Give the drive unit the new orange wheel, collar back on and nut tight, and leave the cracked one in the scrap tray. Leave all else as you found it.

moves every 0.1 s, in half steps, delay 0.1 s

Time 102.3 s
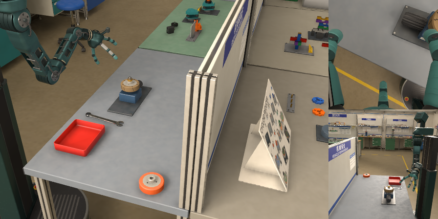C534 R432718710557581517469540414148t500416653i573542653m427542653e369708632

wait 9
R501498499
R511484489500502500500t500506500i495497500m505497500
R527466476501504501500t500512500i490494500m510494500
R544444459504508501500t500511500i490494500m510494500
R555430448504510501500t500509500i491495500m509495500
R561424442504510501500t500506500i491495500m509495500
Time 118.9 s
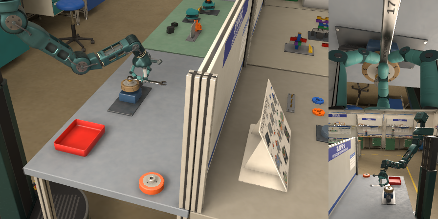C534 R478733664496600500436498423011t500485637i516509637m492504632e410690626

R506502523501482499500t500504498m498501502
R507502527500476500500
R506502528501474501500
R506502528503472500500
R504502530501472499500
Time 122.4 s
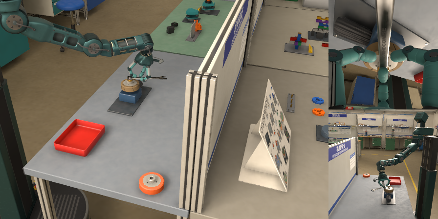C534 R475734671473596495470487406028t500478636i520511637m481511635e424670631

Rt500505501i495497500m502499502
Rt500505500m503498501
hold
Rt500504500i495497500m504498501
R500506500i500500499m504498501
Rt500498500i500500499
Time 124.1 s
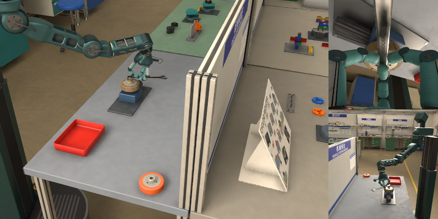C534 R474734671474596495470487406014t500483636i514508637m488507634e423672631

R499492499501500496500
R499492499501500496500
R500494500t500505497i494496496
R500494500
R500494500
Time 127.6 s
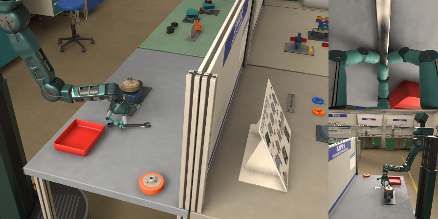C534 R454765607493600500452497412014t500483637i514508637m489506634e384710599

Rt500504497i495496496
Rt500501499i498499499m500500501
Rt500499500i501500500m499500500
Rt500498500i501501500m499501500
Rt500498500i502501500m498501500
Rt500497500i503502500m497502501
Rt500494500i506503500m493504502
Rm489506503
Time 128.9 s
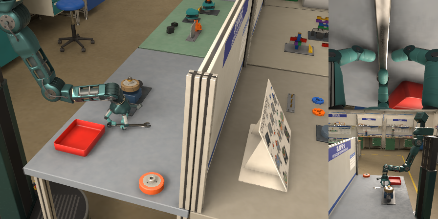C534 R454765607493600500452497412033t500476636i521512636m478513634e384709599

R496496501500500503500
R496484501
R499470501500500500500m495503504
R500460500500500494500t500503500i497499500m499501500
R497462500501500482500i496498500m507496498
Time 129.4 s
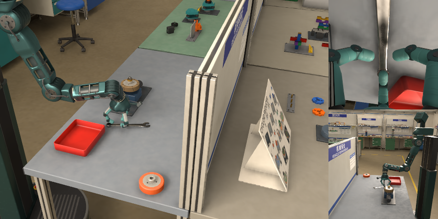C534 R454760607493600500452496412042t500474636i523513636m470518640e384709599

R496470499501500470500t500503500m511494497
R494474500501500465500t500500499i498499499m502499499
R496474499501500462500t500505497i492496495m506497495
R497476500501500462500t500501500i499500500m504498499
R497476500503500463500t500501499i495497498m508495496
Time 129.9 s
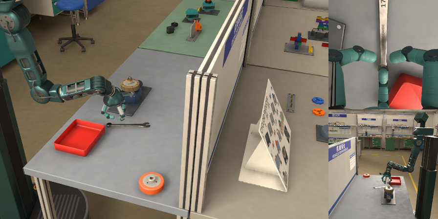C534 R454752607521598501453511412027t500479635i517510634m478513635e371713600

R497476500503500463500t500498502i503502503m500500502
R497478500503500463500m500500501
R497478500500500463500
R497476500500500463500
R497476500503500463500
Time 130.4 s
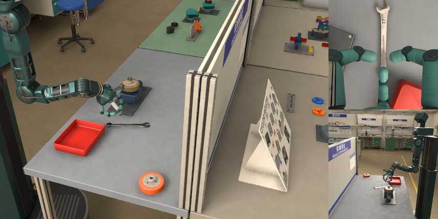C534 R454746607552585503460527412027t500478636i518511637m480511636e355715602

R497478500503500463500
R496482499501502467500
R496486499500502475500
R499492499500500486500
hold
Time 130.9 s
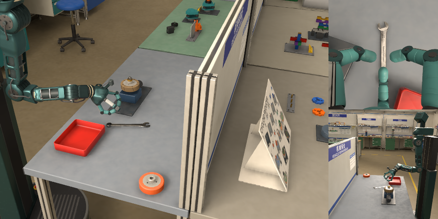C534 R453740607574568503469539413027t500478636i519511637m481511636e342714605

hold
R501500501
B499500500
B491500500
B480500500
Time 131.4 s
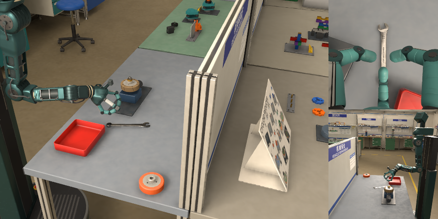C534 R453740607574567504469539413027t500478636i519511637m481511636e341714605

B473500500
B478500500
hold
hold
hold
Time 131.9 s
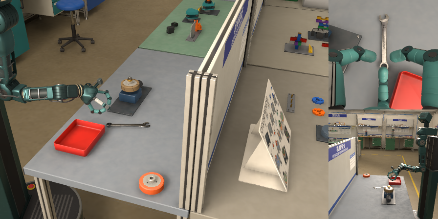C534 R442739607575567504469539413027t500478636i519511637m481511636e332714605

hold
hold
hold
hold
hold
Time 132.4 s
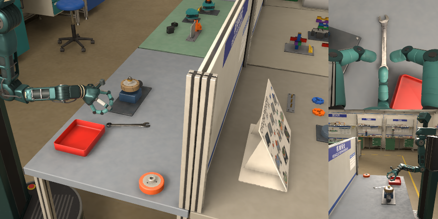C534 R444740607574567504469539413027t500478636i519511637m481511636e332714605

hold
hold
R507492530508498494500
R514482559517496489500
R524478583524496490500
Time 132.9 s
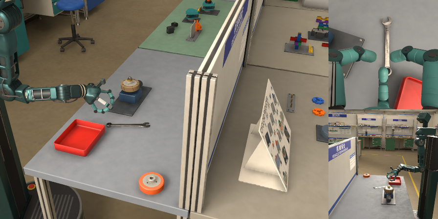C534 R446739611576565507471543415027t500478636i519511637m481511636e332714605

R531476593527496496500
R534474599525498506500
R533472598523498517500
R527472589517500528500
R524476578511500534500
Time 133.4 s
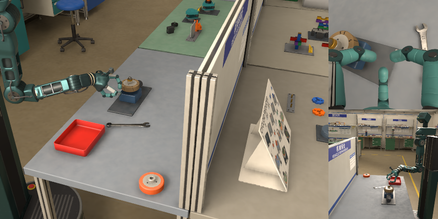C534 R453732636572566522469559425027t500478636i519511637m481511636e340714601

R521480566506502537500
R521482558499504538500
R520484551496506538500
R518486547494506537500
R516486544493506538500
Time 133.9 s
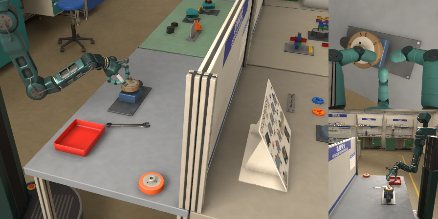C534 R458728652548586520449546427027t500478636i519511637m481511636e362713607

R514486542490506538500
R516486541489506537500
R516488541487506535500
R514488540486506534500
R513488538485506533500
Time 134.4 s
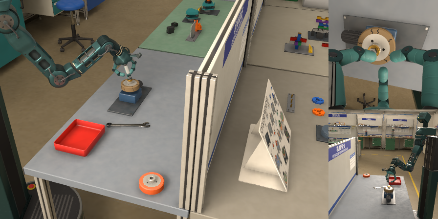C534 R461725663517598509434518427027t500478636i519511637m481511636e384704619

R511490531487506527500
R509492523490504518500
hold
R501498501499500501500
hold
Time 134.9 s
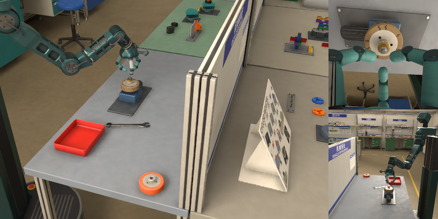C534 R463724669500600500430500429027t500478636i519511637m481511636e397692628

hold
R500510500500502500500t500501500i499500500m501499501
R500520500500504500500t500502499i497498498m502499499
R500534500501506499500t500501500i499500500m501499500
R499542499503508497500
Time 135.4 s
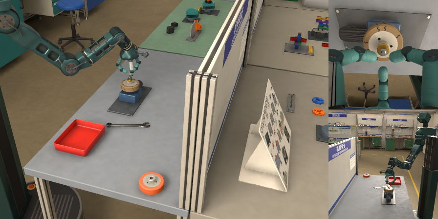C534 R463726668500600500429500430025t500479636i517510636m482511636e396693628

R497538500504508493500
R497524500506506492500t500502500i498499500m502499500
R500512500504504493500t500504500i496497500m504498500
Rt500504500
Rt500504500i496497500m504498500
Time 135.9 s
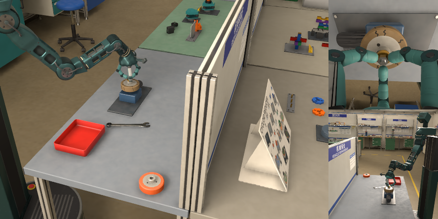C534 R463733668505600503425506434020t500482636i515509637m484509636e391697626

Rt500504500i496497500m504498500
Rt500504500i498499500m504498500
Rt500499500i499499499m501500500
Rt500501498i496497496m504498497
Rt500504496i492496494m506496494
R500502500500492500500t500504497i494496495m505497495
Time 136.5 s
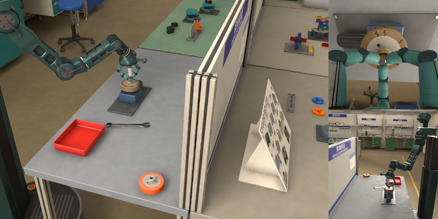C534 R463733668505600503425506434013t500485636i513507636m487507636e391697626

R500500500499454499500i494497496
R500500500494414497500m505497497
R500500500494392497500
R500500500494386497500t500504498i493496496m506497497
R500502500494384497500i492495495m507496496
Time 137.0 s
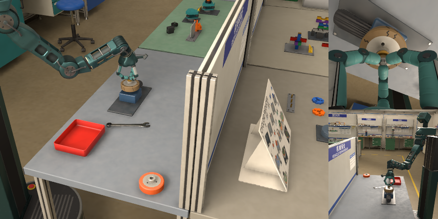C534 R463733668505600503477504403012t500485635i512507636m488507635e396695624

R500502500494386497500m507496495
R500502500494386497500
R500502500494388497500i492495494
R499502501494396497500
R500502500494404497500
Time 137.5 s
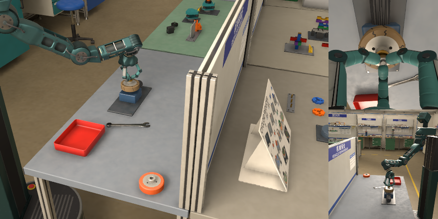C534 R463733668506600503571498430012t500485635i512507636m488507635e410679628

R499502501496428499500t500502499i496497498m504498498
Rt500500501i500500501m501500500
R497502500t500499500i501500500m499500500
Rt500498500i502501500m498501500
R500502500501522501500t500497500
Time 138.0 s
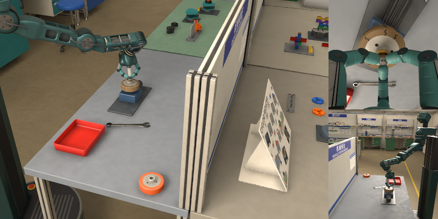C534 R463733668505600503593496464014t500485635i513508637m487508636e417665634

R500502500504558501500t500497500i502501500m497502500
R500502500504586501500t500497500i503502500m497502500
R499500499506602503500
R500498500507612504500
R499500499507614504500i502501500
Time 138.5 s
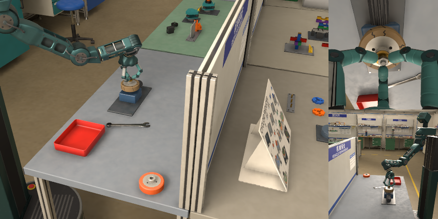C534 R463733668505600503552500415022t500481635i517510636m483510636e410680628

R499500499506614503500t500499501
R499500501506614503500
R499500501506616503500t500503501i497498500m502499501
R499500501506614503500t500505501i496497500m504498501
R499500501507604501500t500505500
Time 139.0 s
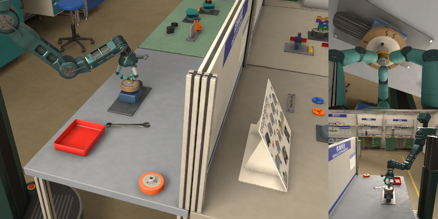C534 R463733668505600503453505412021t500481636i517510637m483510636e396695624

R499500501506564500500t500499500i496497500m505497500
R500500500i496497500m505497500
Ri500500499m502499500
R500502500497490500500t500503498i497498497m503498497
R500502500496450499500t500506497i494496495m507496494
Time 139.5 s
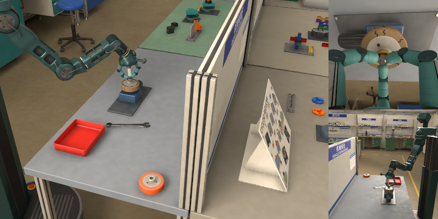C534 R463733668506600504423507436016t500482637i513508637m487507638e391698626

R500502500494408497500t500508496i491495494m509495493
R501500499494386497500
R503500500494384497500
R503500500494384497500
R501500501494384497500
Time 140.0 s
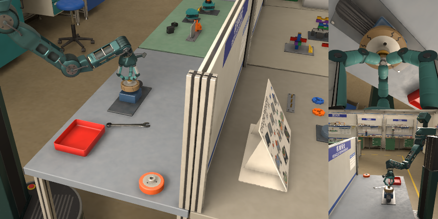C534 R463734668505600503498503400012t500485635i513507636m488507636e399692624

R501500501494384497500
R501500501494388497500
R501500501494396497500
R501500501494406497500
R499500501496430499500t500502499i496498497m504498497
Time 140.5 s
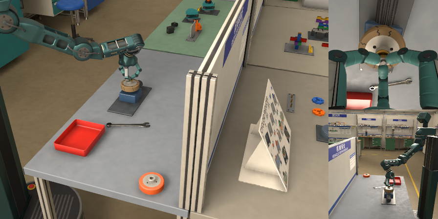C534 R463733668505600503582497443012t500485635i513507636m488507636e413674630

Rt500500501i499500500m501500500
R499500501t500499500i501500500m499500500
Rt500498500i501501500m499501500
R500500500501522499500t500497500i502501500m498501500
R500502500503558500500t500497500i502501500m498501500
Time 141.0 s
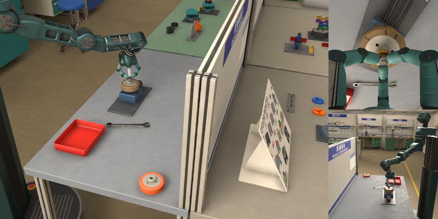C534 R463733668505600503593497462016t500484635i514508636m486508637e417664634

R500502500504588501500i503502500m497502499
R501500499506604503500
R499500499507610504500
R499500499507614504500t500499500m498501500
R500500500506614503500t500499501
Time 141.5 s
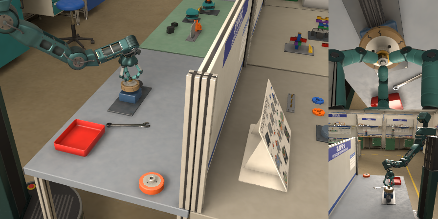C534 R463733668505600503533501406022t500481635i517510636m483510636e407684626

R499500501506614503500
R499500501506614503500t500503501i497498500m503498500
R497500500506614503500t500505500i496498500m504498500
R499500501506604503500i496498500m504498500
R499500501504564501500t500499500i496497500m504497500
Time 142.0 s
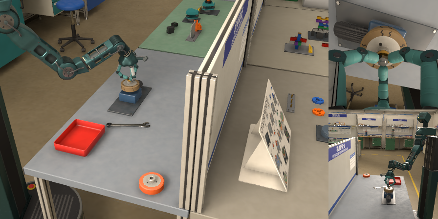C534 R463733668505600503436505423018t500483637i515509636m485509637e393696625

R500500500503524500500i496497500m504497500
Ri500500499m504497500
R500500500499488499500t500502499i497499498m502499498
R500502500496448499500t500505497i494497495m505497495
R500502500493408499500t500507496i491495494m508495493
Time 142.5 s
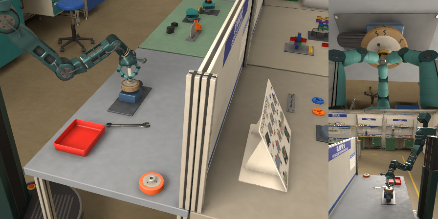C534 R463733668506600503427506432014t500483636i513508637m488507637e391698626

R501500499494388497500i491495494
R503500500494384497500
R501500501494384497500
R501500501494384497500t500505498
R501500501494384497500
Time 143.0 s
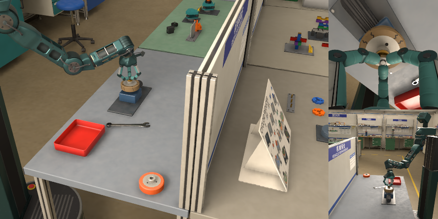C534 R463733668506600503519501402013t500485635i513507636m488507636e401690625

R501500501494386497500
R500500503494394497500
R500500503494404497500t500504498m507496495
R499500501496432499500t500502499i496498498m504498498
R499500501499468499500t500499500i500500501m501500500
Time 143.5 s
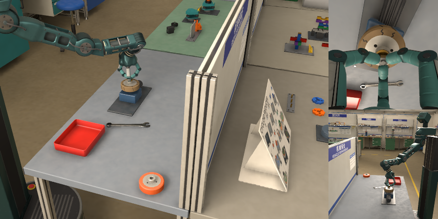C534 R463733668505600503590497457012t500485635i513507636m488507636e415669632

Ri501500500m499500500
Rt500498500i502501499m499501499
Rt500497500i502501499m498501499
Rt500496500i503502499m497502499
R500500500500502500500t500498500m497502500
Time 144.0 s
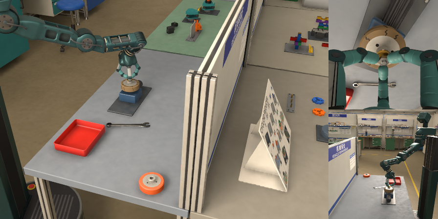C534 R463733668505600504593496464018t500482635i515509636m486508636e417665633

hold
R501500499500526500500t500499501
R501500499501562501500i501501501m499501501
R501500499506590503500
R501500499506604503500
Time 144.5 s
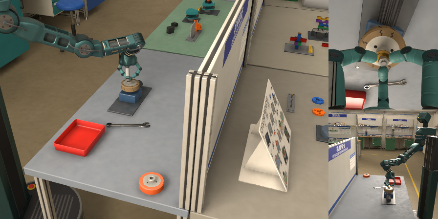C534 R463733668505600503579497439023t500480636i517510636m483510636e414671631

R499500499506610503500
R497500500507614504500
R497500500507614504500
R499500501506614503500
R499500501506614503500t500504500i496498500m504498500
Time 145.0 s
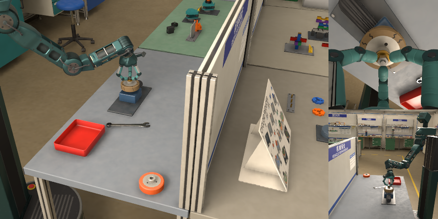C534 R463733668505600503490503401024t500480636i518510637m482510637e401691624

R499500501506614503500t500505500i495497500m505497500
R500500500507600501500
R500500500503560500500t500499500i495497499m505497499
Ri495497499m500500499
R500500500500502500500t500501499i498499498m503498498
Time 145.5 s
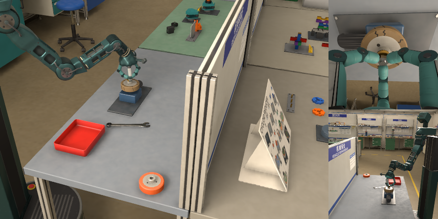C534 R463733668505600503423506437015t500483636i513508637m487508637e391698626

R500500500500486500500t500505498i495497496m506497496
R499500501496444499500t500507496i492495493m510495493
R500500500494404497500t500505498i493496495m508496495
R500500500494388497500t500504498m507496495
R500500500494384497500t500505497i492495494m508495494
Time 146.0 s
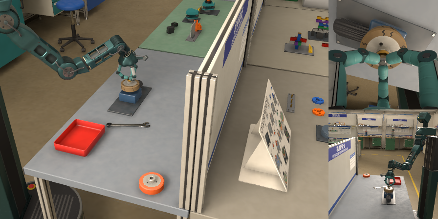C534 R463733668505600503459505409013t500485635i512507636m488507636e394696624

R500500500494384497500
R500500500494384497500
R500500500494384497500
R499500501494388497500
R499500501494396497500
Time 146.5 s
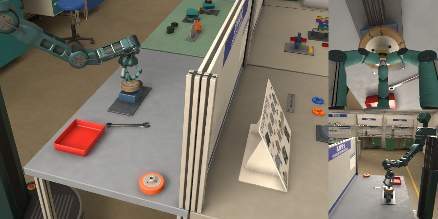C534 R463733668505600503559499419012t500485635i512507636m488507636e408682627

R499500501494404497500t500504498m508496495
R499498501497434497500t500502499i496498498m504498498
R497498500t500499500i500500501m499500500
R497500500500496500500i501501500
Rt500498500i502501499m499501499
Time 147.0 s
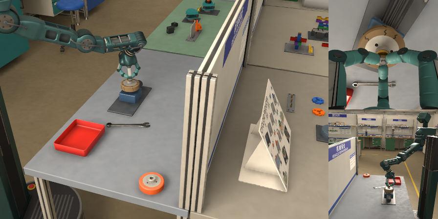C534 R463733668506600503593496464014t500484635i513508637m487508637e416666633

R500500500501530501500t500497500i502501499m498501499
R500500500503570503500t500496500i503501499m497502500
R501502499506596503500t500498500m497502500
R500502500506608503500i503501500
R499500499506612503500t500499501m498501500
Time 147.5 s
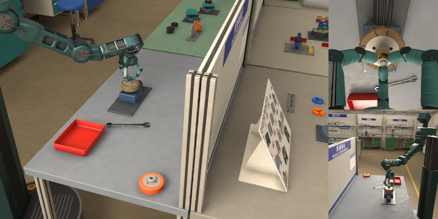C534 R463733668505600503564499423022t500481635i517510636m483510636e411677629

R499500499506614503500
R499500499507614504500
R499500501507614504500
R499500501506616503500t500505500i496498500m504498500
R499500501506614503500
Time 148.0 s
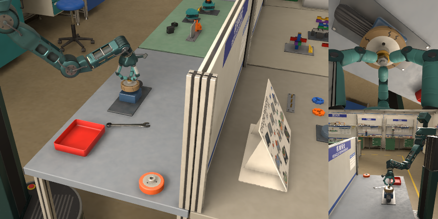C534 R463733668505600503466504406024t500480636i518510636m482510636e398693624

R499500501506594500500i496498500m504498500
R499500501503550500500t500499500i496498500m504497500
Ri496498500m504497500
R500500500500502500500i500500499m504497500
R500500500499480499500t500502499i497498498m502499498
